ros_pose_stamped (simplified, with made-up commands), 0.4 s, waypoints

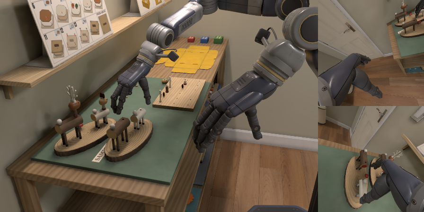R 611 16 118, 6 5 -100, 76 65 8, 96, tips 15 -12 123, 23 106 124, 7 107 125, -9 40 66, -21 39 60. L 374 381 233, 0 0 -100, -99 -17 0, 96, tips 15 12 123, 21 -106 124, 4 -106 125, -13 -107 122, -28 -104 102. Base. Camera 475 897 565, 5 -89 -45, -100 -4 -3
right_pose: {position: {x: 0.6111, y: 0.0158, z: 0.1184}, orientation: {x: 0.418, y: 0.907, z: 0.034, w: 0.017}}
right_gripper: {position: 0.0960}
right_thumb: {thumb_x: 0.0152, thumb_y: -0.0118, thumb_z: 0.1228}
right_index: {index_x: 0.0234, index_y: 0.1056, index_z: 0.1242}
right_middle: {middle_x: 0.0065, middle_y: 0.1065, middle_z: 0.1252}
right_ring: {ring_x: -0.0094, ring_y: 0.0401, ring_z: 0.0659}
right_little: {little_x: -0.0210, little_y: 0.0391, little_z: 0.0598}
left_pose: {position: {x: 0.3739, y: 0.3805, z: 0.2334}, orientation: {x: 0.764, y: -0.645, z: 0.001, w: 0.002}}
left_gripper: {position: 0.0960}
left_thumb: {thumb_x: 0.0151, thumb_y: 0.0120, thumb_z: 0.1231}
left_index: {index_x: 0.0211, index_y: -0.1057, index_z: 0.1242}
left_middle: {middle_x: 0.0040, middle_y: -0.1062, middle_z: 0.1253}
left_ring: {ring_x: -0.0125, ring_y: -0.1069, ring_z: 0.1216}
left_little: {little_x: -0.0281, little_y: -0.1044, little_z: 0.1022}
base: {forward: 0.0000, left: 0.0000, turn_left: 0.000}

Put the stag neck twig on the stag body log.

right_pose: {position: {x: 0.6074, y: 0.0059, z: 0.1438}, orientation: {x: 0.418, y: 0.907, z: 0.038, w: 0.016}}
right_gripper: {position: 0.0687}
right_thumb: {thumb_x: 0.0153, thumb_y: 0.0080, thumb_z: 0.1246}
right_index: {index_x: 0.0233, index_y: 0.0865, index_z: 0.1256}
right_middle: {middle_x: 0.0065, middle_y: 0.0910, middle_z: 0.1253}
right_ring: {ring_x: -0.0095, ring_y: 0.0398, ring_z: 0.0656}
right_little: {little_x: -0.0213, little_y: 0.0396, little_z: 0.0593}
left_pose: {position: {x: 0.3739, y: 0.3800, z: 0.2336}, orientation: {x: 0.764, y: -0.645, z: 0.000, w: 0.002}}
base: {forward: 0.0000, left: 0.0006, turn_left: 0.000}
